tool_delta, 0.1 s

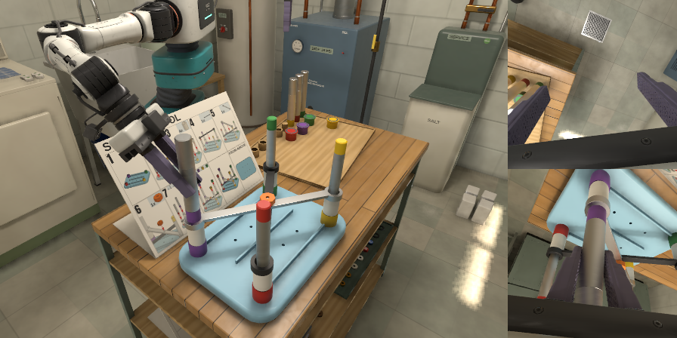R -129 395 541, 57 81 -11, 19 0 98, 31. L 147 277 1572, 0 100 0, 14 0 99, 128. Base. Camera 618, 0 55 83, 100 0 0

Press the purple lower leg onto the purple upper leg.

R499501498500500500514 L500501500 B500500500
